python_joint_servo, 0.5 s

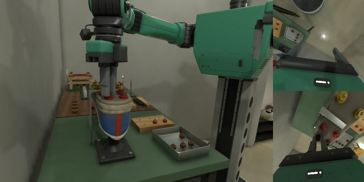R joints 95 10 -101 54 -80 85 115, 754 -58 191, 0 0 -100, -95 -32 0, 15. L joints 116 57 -103 121 107 -91 63, 474 253 295, -1 0 -100, 0 100 0, 110. Torso joints 636. Camera 1001 299 286, -68 -70 -21, -72 69 4
right.servo_j([1.666, 0.172, -1.759, 0.949, -1.398, 1.478, 2.005])
right.gripper.move(0.015)
left.servo_j([2.022, 0.987, -1.789, 2.115, 1.865, -1.585, 1.103])
left.gripper.move(0.110)
torso.move(0.636)

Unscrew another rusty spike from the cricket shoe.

right.servo_j([1.644, 0.173, -1.711, 0.945, -1.439, 1.505, 0.809])
right.gripper.move(0.000)
left.servo_j([2.022, 0.987, -1.789, 2.116, 1.865, -1.586, 1.104])
